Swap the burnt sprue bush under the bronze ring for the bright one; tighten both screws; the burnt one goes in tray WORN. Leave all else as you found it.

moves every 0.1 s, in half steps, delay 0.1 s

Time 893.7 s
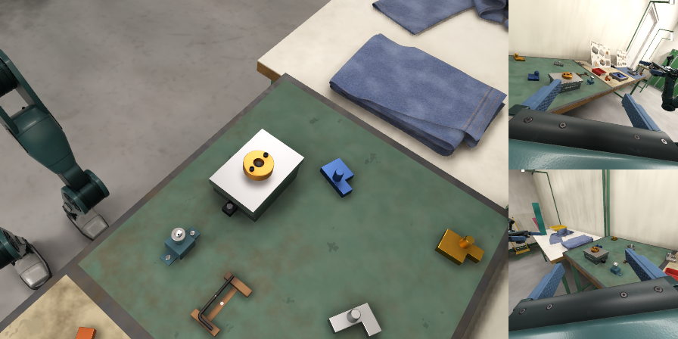C557 R409623339597507523524487404110e310678322 L480631444508507401401491492110e409662497

hold
B501501500
B503505501
B506510502
B509515504
B512520505
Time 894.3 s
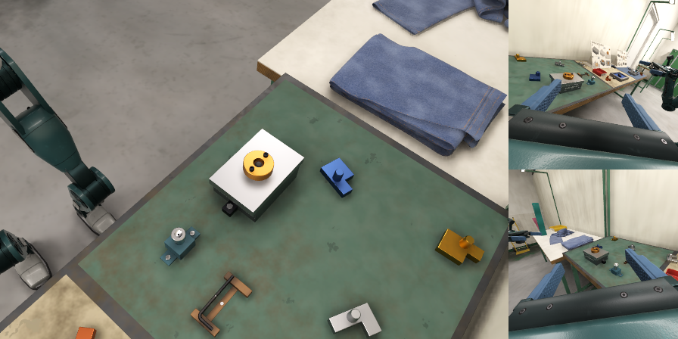C557 R412623340597507523524487404110e315678323 L483630445508507401401491491110e413662498

B515524506
B518528506
B519531507
B520533508
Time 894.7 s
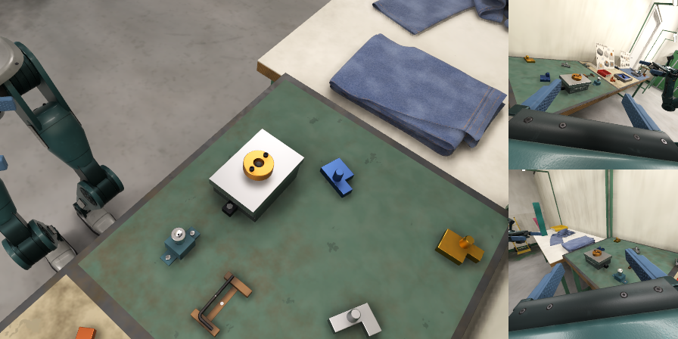C557 R426623345597507525526487404110e330678326 L495631451510507401401491489110e424662503

B522535508
B523537508
B524538509
B523538509
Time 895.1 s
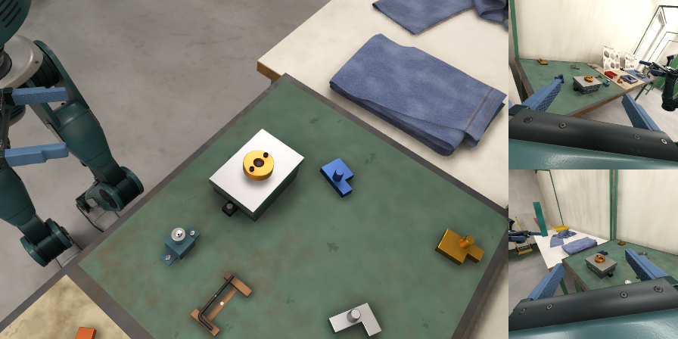C557 R448623353596507528529487405110e350678330 L514631461513507401401491487110e440662510

B523537509
B522535508
B520533508
B519531507
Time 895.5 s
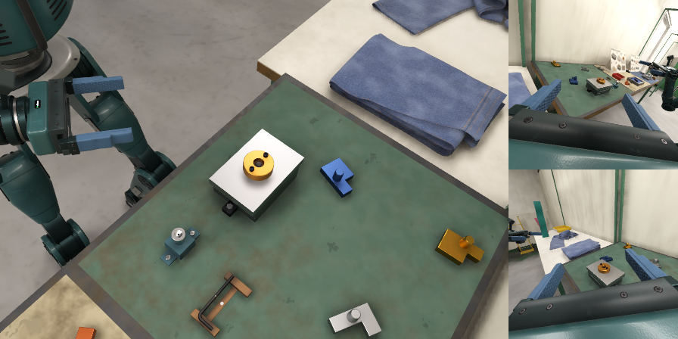C557 R465623359595507530531487406110e370678335 L528631469515507401402491484110e455662517

B517528506
B515524506
B512520505
B510515504
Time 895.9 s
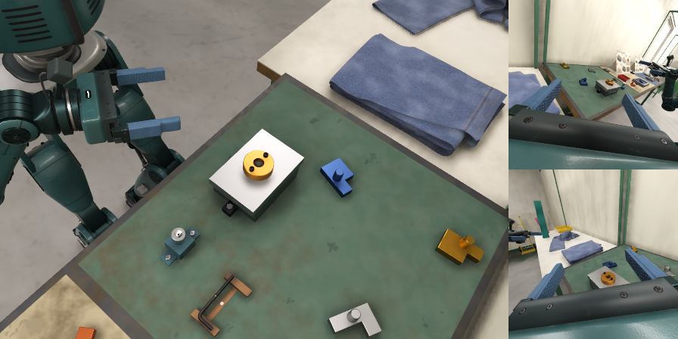C557 R479623365595507532533487406110e383678339 L540631476517507402402491482110e465662522

B507511502
hold
hold
hold
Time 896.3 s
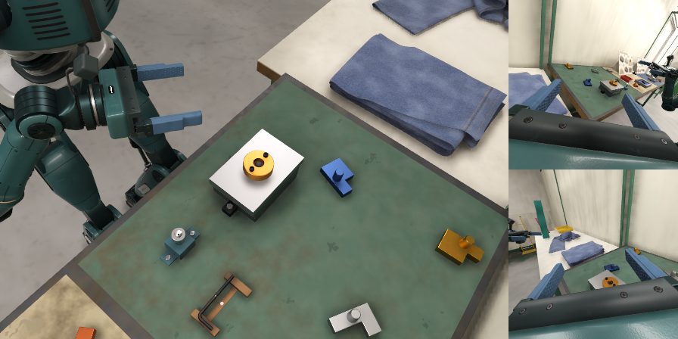C557 R483623367594507532533487407110e386678340 L544631478517507402402491482110e468662524

hold
hold
hold
hold
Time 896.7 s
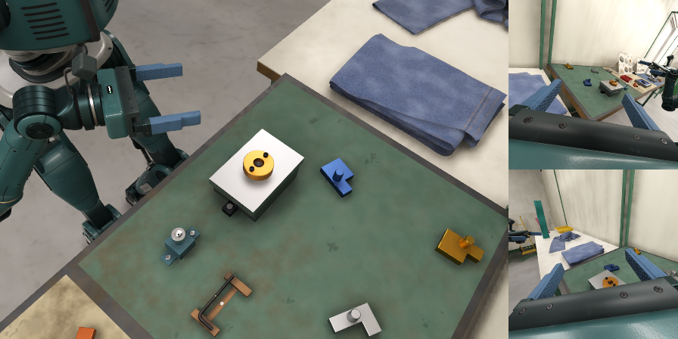C557 R483623367594507532533487407110e386678340 L544631478517507402402491482110e468662524

R499502494500502504460 L499502494506500490460
R497506486501506511460 L497504483510502476460
R494512473504512519460 L494504469518506458460
R492516465506516527460 L493506458527508441460
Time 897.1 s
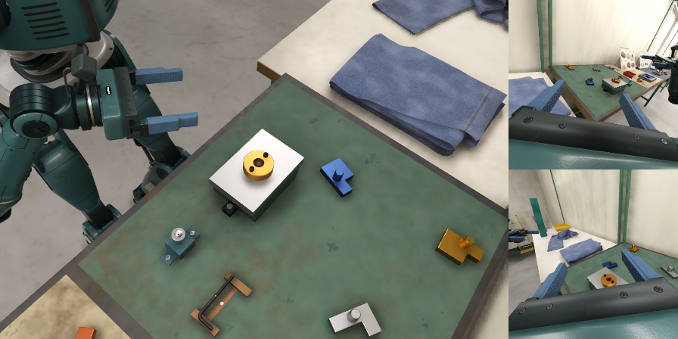C557 R482625363595516527528492404084e387677338 L543631473517513402402516485086e468663522

R491516459508518530460 L490508453532512430460
R489518456508520530460 L488510450532514427460
R489520456506522531500 L490510449532518430463
R489520456506524531500 L490510450532520430500
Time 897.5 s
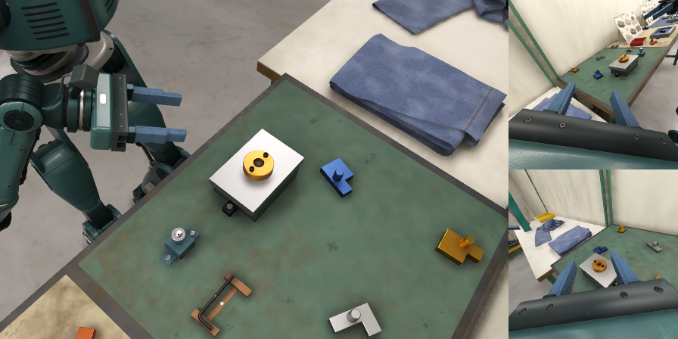C557 R480628355593534516516501401053e391673332 L541633464517525405420560501054e471665519

R489518456506524531500 L490510450532522430500
R487518457505524529500 L489510451532524430500
R487518457505526529500 L489510451533528431500
R485518458506526527500e512466468 L489508451531530432500
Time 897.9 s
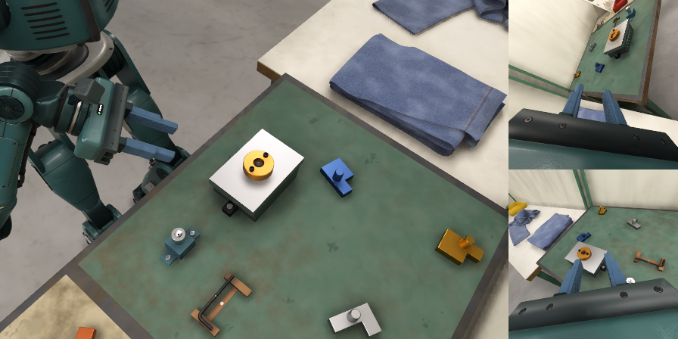C557 R477633345585553501497507400040e396667326 L538636453516538409463588530035e475665518

R486518455504526528500e499452453 L490508450531534432500
R484518456503528526500e490442446 L490508450532536434500
R484516456503528526500e487438448 L489510451531538437500
R484516456502528524500e488438454 L489510451529540438500
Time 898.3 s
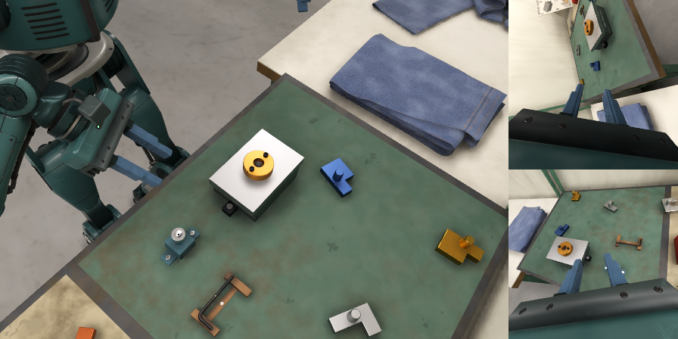C557 R473637335569570485472507404040e394655316 L536638441515552416526580554035e482662518

R484516456502530524500e491438459 L489510451530542439500
R484516459501530522500e495440466 L490508453530544439500
R486512462500526521500e496448472 L490508453529548440500
R488510470500520516500e495458480 L489508451530550442500
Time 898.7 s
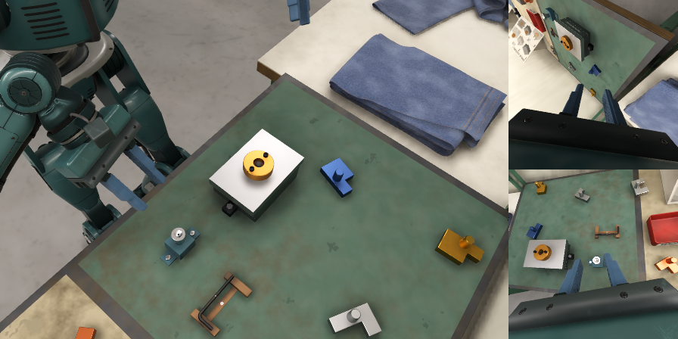C557 R470640326553580473453501412040e393643308 L533640430514564424574545551035e490654519

R492506482500512509500e495470487 L487508452529552445500
R498502492499506503500e495482491 L487508452528554448500e551420508
Re498490497 L489508456525552454500
R500500500500500500500 L491506459523548460500
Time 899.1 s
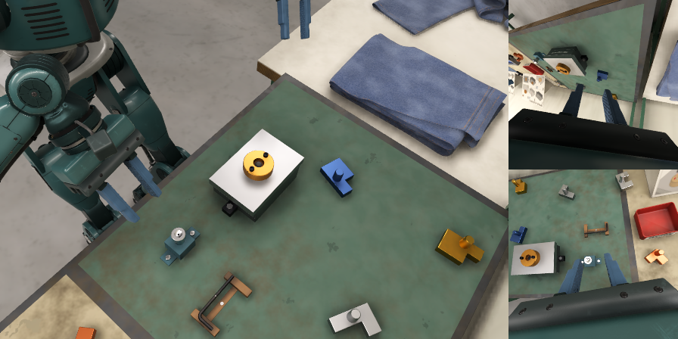C557 R470641324550582470449500414040e392638306 L531641421512573432596508526035e501637521

L493506463521546463500e545464470
L493504463519546464500e544518443
L492504461519548464500e544532427
L490506457522556462500
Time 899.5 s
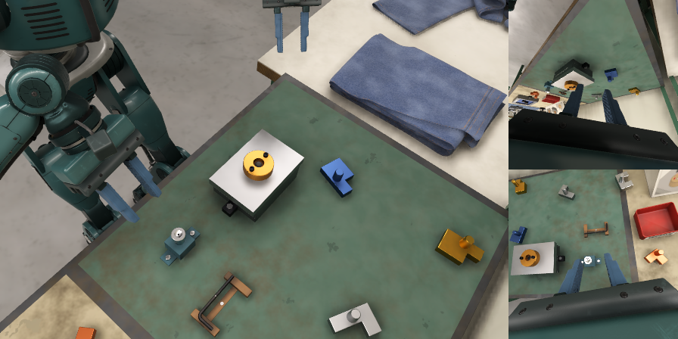C557 R470641324549582471449500414040e391638306 L529643413511580440597480490035e511636510

L488506454526562460500e546508422
L489506451526566460500
L490506453525566463500
L490508453524568466500
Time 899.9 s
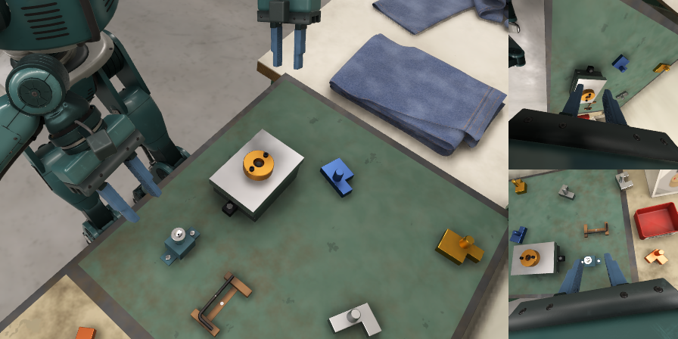C557 R470641324550582471449500414040e391639306 L527644403509587452572461442035e520637493

L489506451524570468500
L489506451525572470500
L488506454524574473500e521474431
L488508454523574476500e521456443
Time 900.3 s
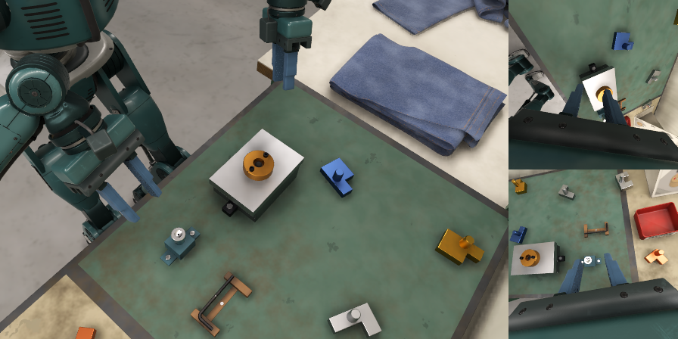C557 R470641324549582471449500414040e391639306 L524646393506593465522464409035e525634476

L490506453521574477500e516456443
L490506453521576481500e511456439
L488506454521578484500e507458434
L488506454520578487500e503456436
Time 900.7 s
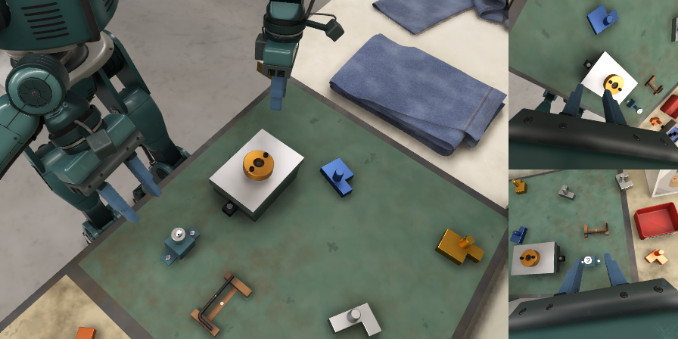C557 R470641324550582471449500414040e391638306 L521648382503598480458483411035e527624463

L488506454519576489500e499460436
L489506451520578491500e494460432
L490506453519578494500e490462432
L490504457516572496500e487466441
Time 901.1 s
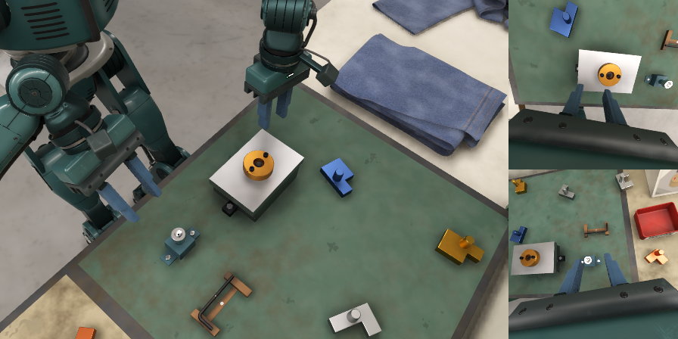C557 R470641324550582471449500414040e391639306 L519649371501600494415497447035e526616448

L491504464513562499500e488464450
L494502476509544500500e490470469
L497500486504524500500
hold
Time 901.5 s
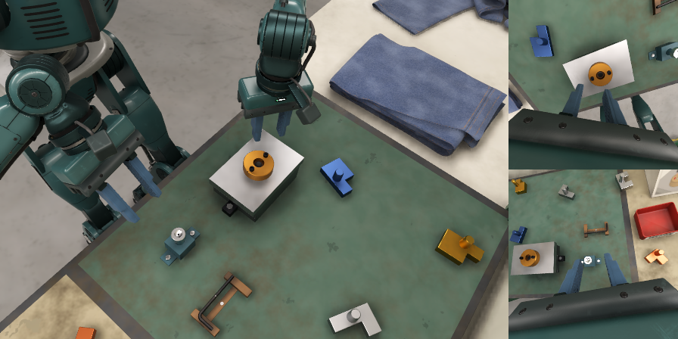C557 R469641324550582471449500414040e391638306 L518649367500600499404500472035e523610440

hold
hold
R500504500 L500504500
R500516500e503518501 L500516500e500516500
R500532500e503534501 L500532500e500534500
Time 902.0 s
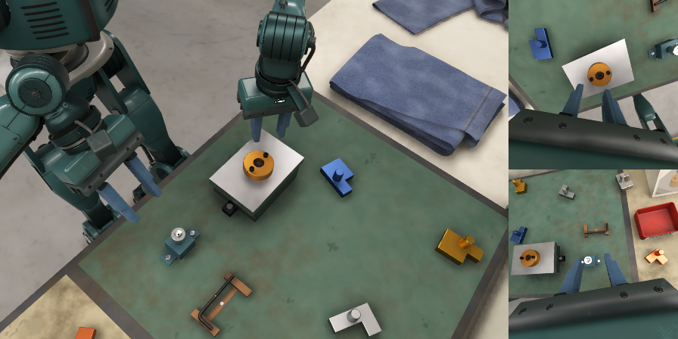C557 R469641324550582471449500414040e391640306 L518650367500600499404500472035e523611440

R500544500e500542500 L502542499e500542500
R500542500e500542500 L500544500e500542500
R500536500e504538500 L500536500e500538500
R502518499 L500518500
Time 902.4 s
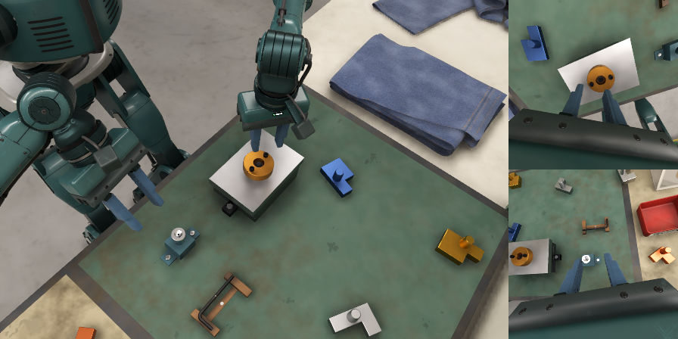C557 R469651324550582471449500414040e391649306 L518660367500600499404500472035e523620440

hold
hold
R498502501
hold
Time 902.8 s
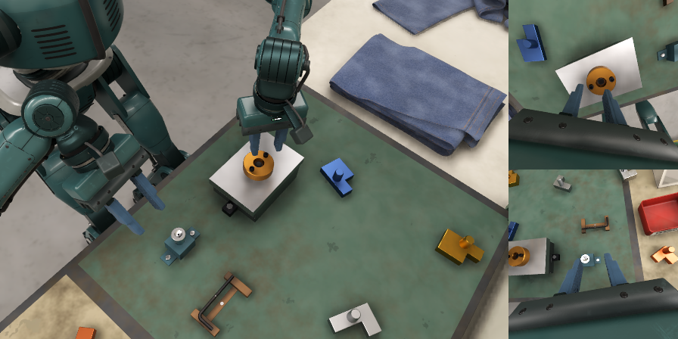C557 R470652324550582471449500414040e391649306 L518660367500600499404500472035e523621440

L500502500500500500482
L501504502500506500500
L503510505500512500500
L503518505500516500500
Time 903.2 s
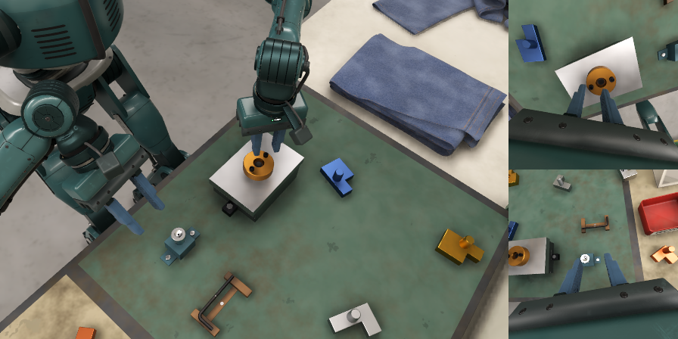C557 R469652324550582471449500414040e391649306 L518661367500600499403500476017e524621441

L502524503500516500500
L501522502500516500500
L501518502500516500500
L500510500500512500500
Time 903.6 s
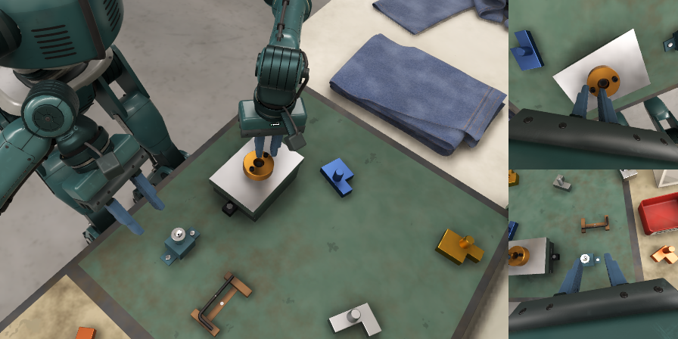C557 R470652324550582471449500414040e391649306 L518666368500600499401500488017e524624442

L500504500
hold
L500500500500500500482
hold
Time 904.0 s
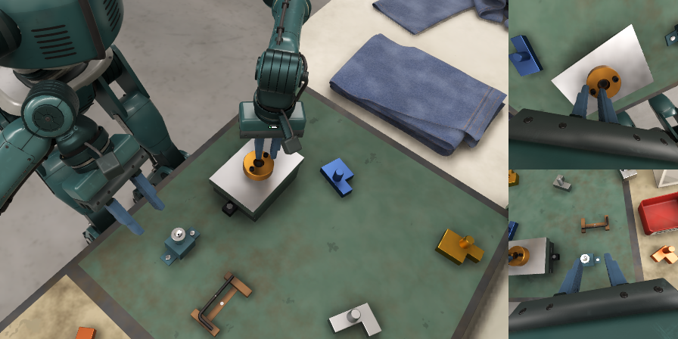C557 R470652324550582471449500414040e391649306 L518666368500600499400500490013e524624442

L500500500
hold
hold
hold
L500500500500450500500
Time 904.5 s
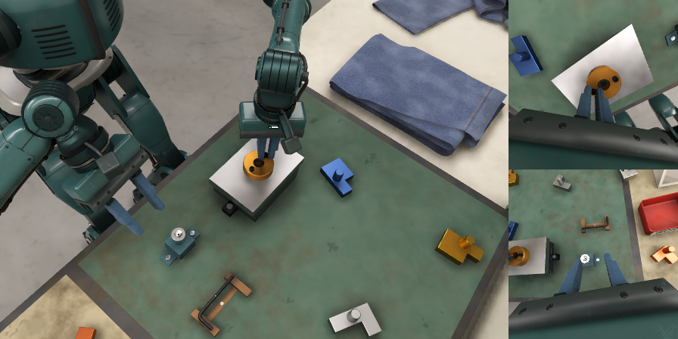C557 R470652324550582471449500414040e391649306 L518666368500600499401500486009e524624442

L500500500500400500500
L500500500500380500500
L500500500498378501500e501498502
L500500500498380501500
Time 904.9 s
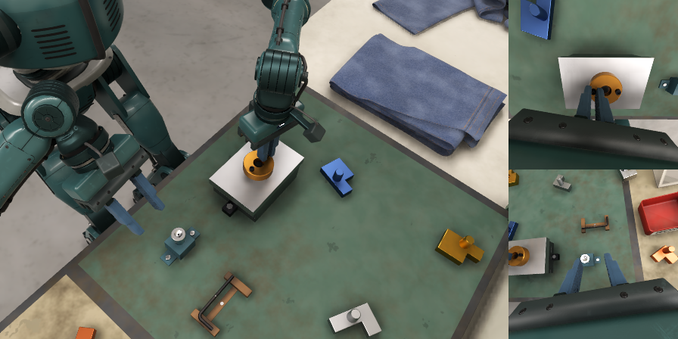C557 R470652324550582471449500414040e391649306 L518666368500600499438499421009e524625442

L500500500500380500500
L500500500501380502500
L500500500499378503500
L500500500498378501500e501498502
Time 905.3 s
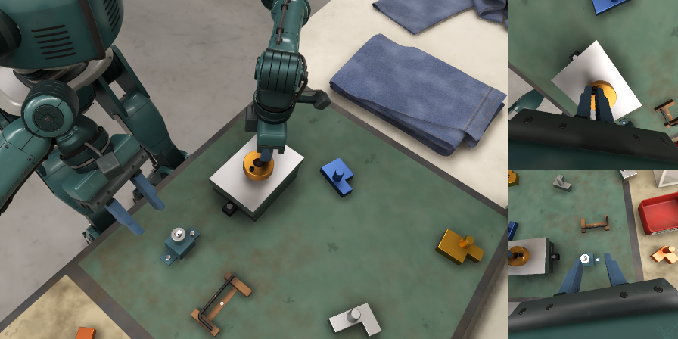C557 R469652324550582471449500414040e391649306 L518666368500600499523499403009e524626441

L500500500500380500500
L500500500501380502500
L501500502501378502500
L501500502500378500500
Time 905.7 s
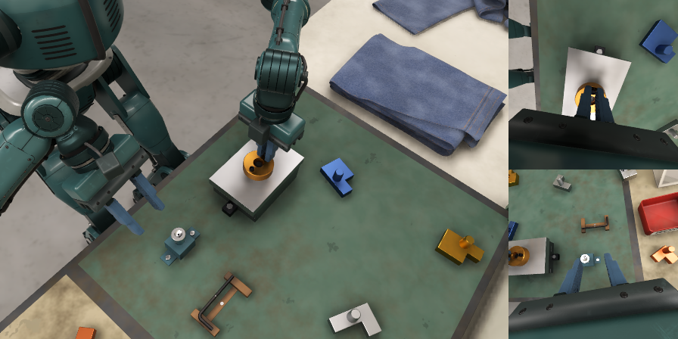C557 R469652324550582471449500414040e391650306 L518666368500600499595499467009e524626441

L501500502500380500500
L500500500498378501500e500502500
L500500500499378503500
L500500500499378503500
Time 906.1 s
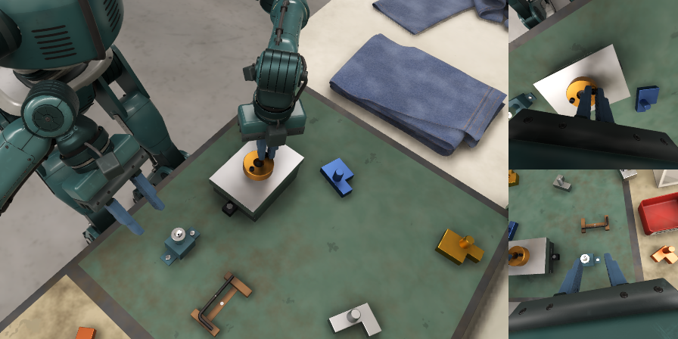C557 R470652324550582471449500414040e391650306 L518666368500600499584500554009e523627441

L500500500501380502500
L498500501500380500500e500500500
L498502501500380500500e503482505
L498502501498378501500
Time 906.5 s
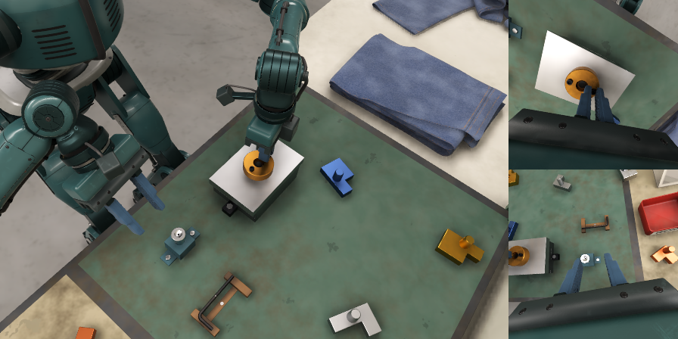C557 R470652324550582471449500414040e391650306 L519666368501600499511501599009e523627441

L498502501499378503500e501496502
L500502500499378503500
L500502500501380502500
L500502500500380500500
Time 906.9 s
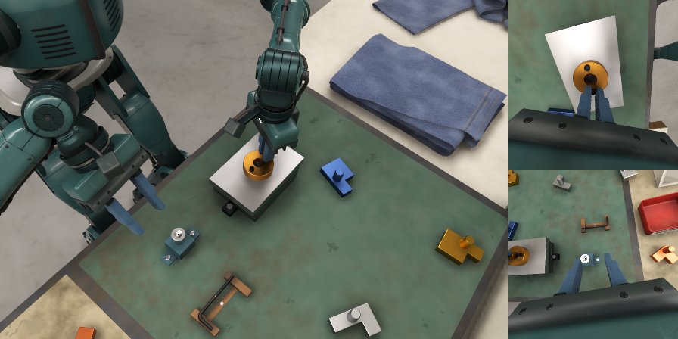C557 R469652324550582471449500414040e391649306 L519666368500600499429500571009e523627441

L500502500500386500510e500502500
L500502500500428500508
L500500500500472500500
hold
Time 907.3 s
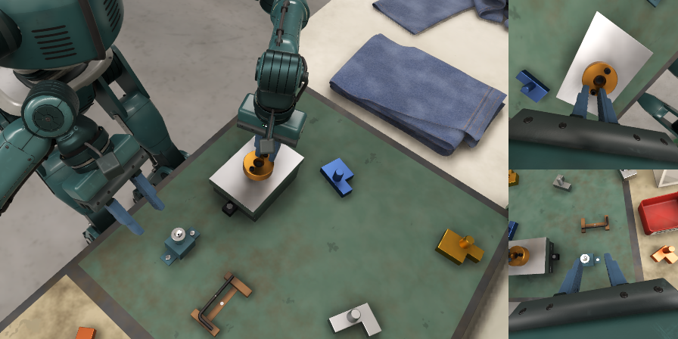C557 R470652324550582471449500414040e391650306 L518666368500600500406500533017e523627441

L500500500500510500500
L500500500500552500500
L500500500500594500500
L500500500500616500500
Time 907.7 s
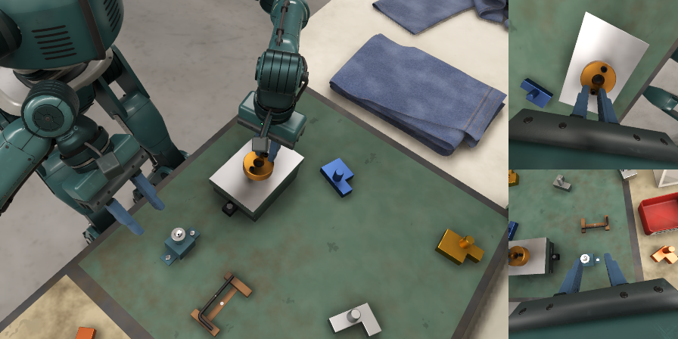C557 R470652324550582471449500414040e391650306 L518666368500600500424500565017e523627441

L500500500500620500500
L500500500500622500500e501492502
L500500500499622498500
L500500500499622498500
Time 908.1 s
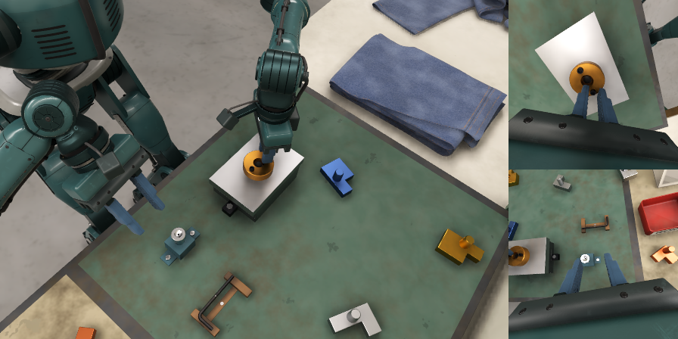C557 R470652324550582471449500414040e391649306 L518666368501600499514501599017e524626441

L500502500502622499500
L500500500502622499500e501490502
L500500500500622500500
L500498500500620500500
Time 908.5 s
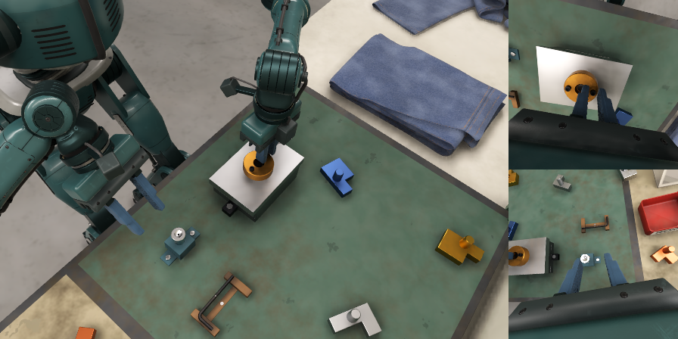C557 R469652324550582471449500414040e391650306 L518666368500600499580500560017e524625442

L500500500500622500500
L500500500501620497500e500496500
L500500500501620497500
L500500500500622500500
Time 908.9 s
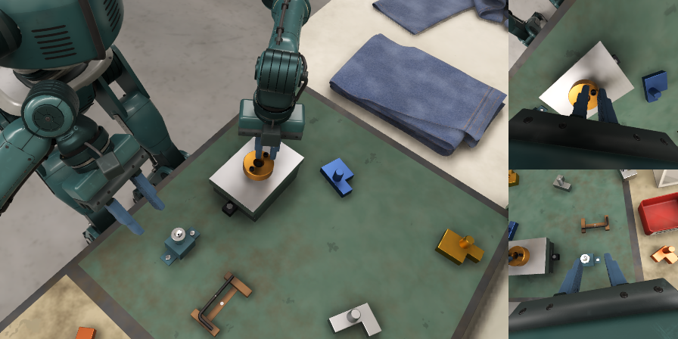C557 R470652324550582471449500414040e391649306 L518666368501600499597499475017e524625442

L500502500500622500500e501494502
L500500500500620500500
L500498500501622497500
L500500500499622498500
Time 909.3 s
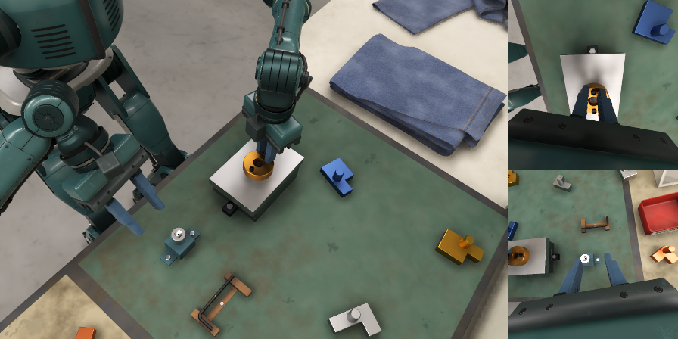C557 R470652324550582471449500414040e391649306 L518666368500600499541499409017e524624442

L500500500500622500500
L500500500500620500500e501492502
L500500500502622499500
L500500500501620497500
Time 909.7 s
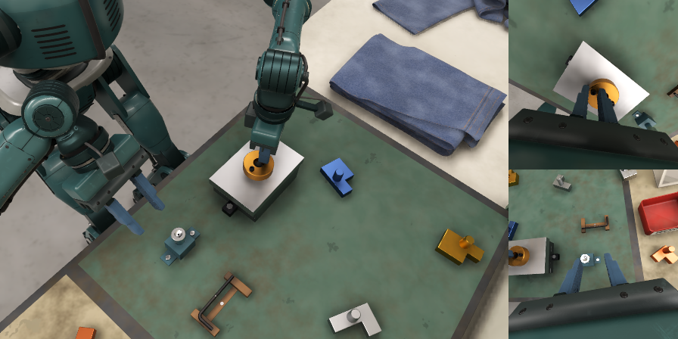C557 R469652324550582471449500414040e391650306 L518666368500600500444500417017e524623442

L500500500499620498500
L500500500500622500500
L500500500500614500483e501494502
L500500500500572500500
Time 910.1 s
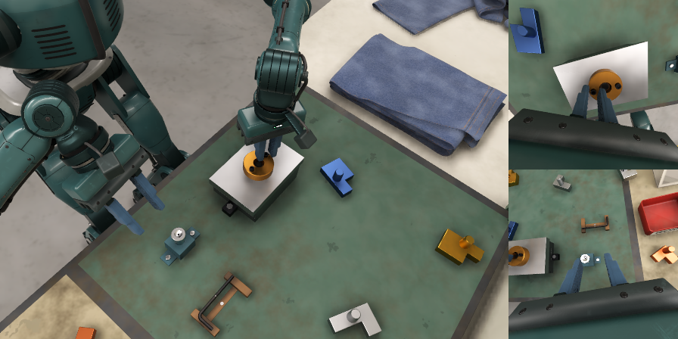C557 R470652324550582471449500414040e391650306 L518666368500600499401500485009e524623442

L500500500500526500500
L500500500
hold
hold
L500500500500450500500
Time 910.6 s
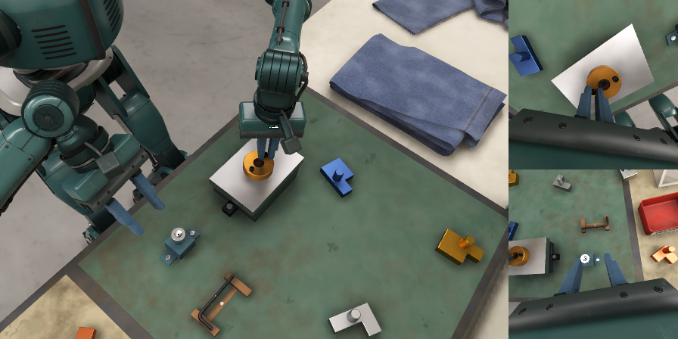C557 R470652324550582471449500414040e391650306 L518666368500600499400500490008e524623442

L500500500500400500500
L500500500500380500500
L500500500498380501500e501500502
L500500500498378501500
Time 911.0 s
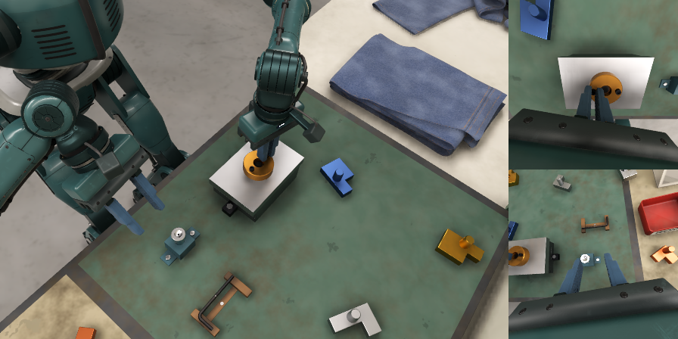C557 R469652324550582471449500414040e391650306 L518666368500600499438500422008e524624442

L500500500500378500500
L500500500501380502500e500498500
L500500500499380503500
L501500502500378500500
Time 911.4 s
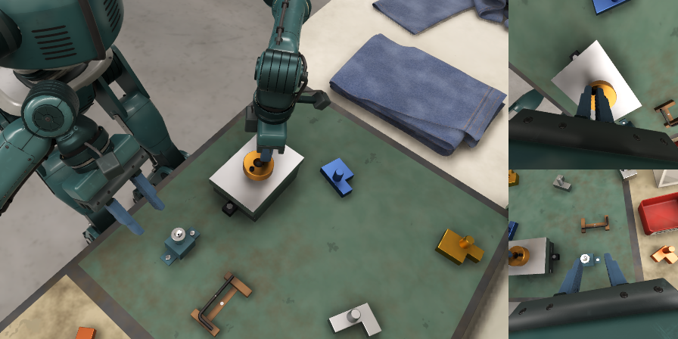C557 R470652324550582471449500414040e392650306 L518666368500600499533499406008e524624442

L501500502500378500500
L501500502501380502500
L501500502501380502500e500496500
L501500502500378500500
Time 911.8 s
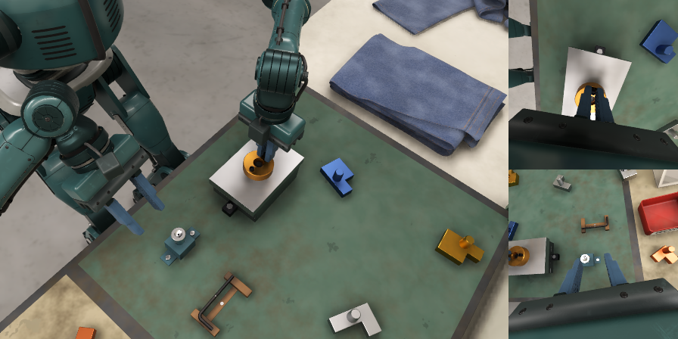C557 R470652324550582471449500414040e392650306 L518666368500600499594499467008e524624442

L501500502500378500500
L501500502501380502500
L499500503501378502500
L499500503500378500500e500502500
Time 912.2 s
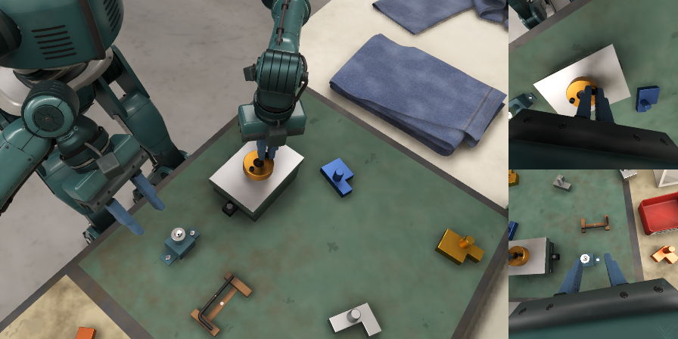C557 R470652324550582471449500414040e391650306 L519666368501600499584500554008e524625441

L499500503500380500500
L498500501499378503500
L498500501499378503500e500502500
L498500501501380502500
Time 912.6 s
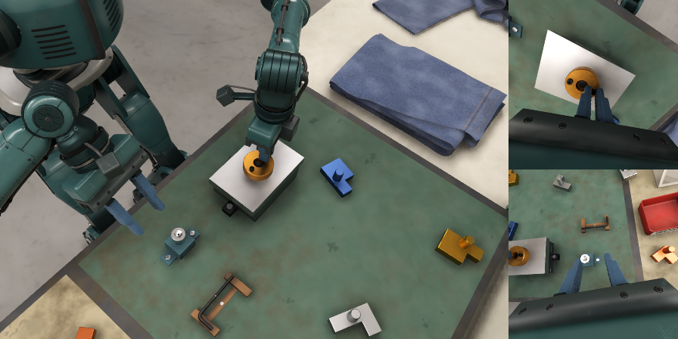C557 R470652324550582471449500414040e391649306 L519666368500600499522501598008e524626441

L498500501500378500500
L498500501500380500500
L498500501498380501500e500506500
L498500501498378501500
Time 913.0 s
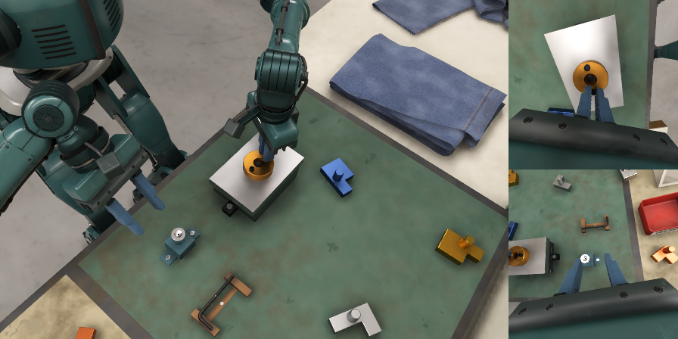C557 R470652324550582471449500414040e391649306 L519666368501600499437501578008e523627441

L500500500499388503510
L500500500501430502508e499502498
L500500500500472500500
hold
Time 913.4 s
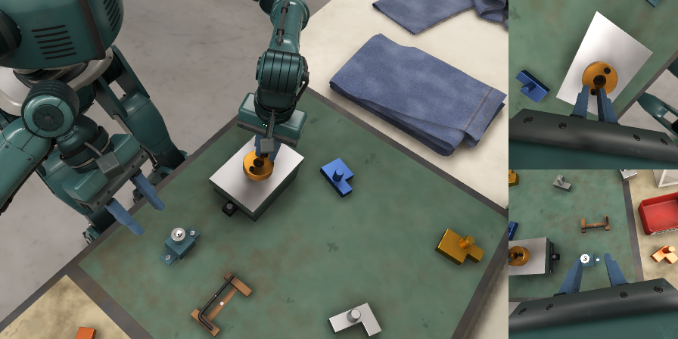C557 R469652324550582471449500414040e391649306 L518666368500600499406500533016e523628441

L500500500500510500500
L500500500500552500500
L500500500500594500500
L500500500500616500500e502488503
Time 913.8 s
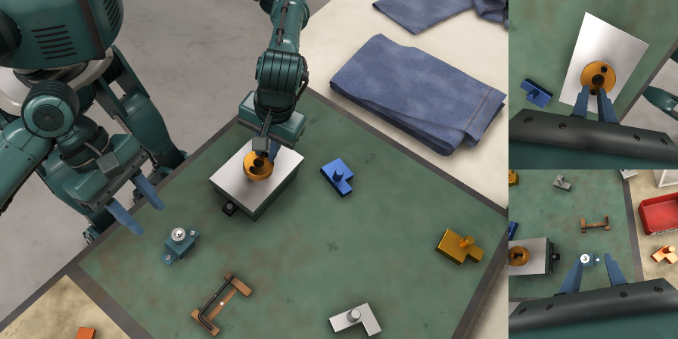C557 R470652324550582471449500414040e391649306 L518666368500600499431500572016e523628441

L500500500499620498500
L500500500499622498500
L500500500502622499500
L500500500502622499500
